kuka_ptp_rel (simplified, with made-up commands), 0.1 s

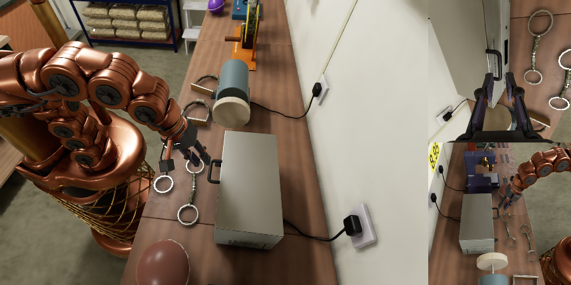R joints -24 -2 23 21 -50 25 -84, 543 -25 212, 41 10 -91, -88 -22 -42, 21. Torso joints 482. Camera 690 -316 714, -21 57 -80, 94 35 0

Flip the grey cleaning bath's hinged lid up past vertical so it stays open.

PTP_REL {A1 0.96, A2 0.46, A3 0.23, A4 0.38, A5 -0.42, A6 -0.80, A7 0.28}
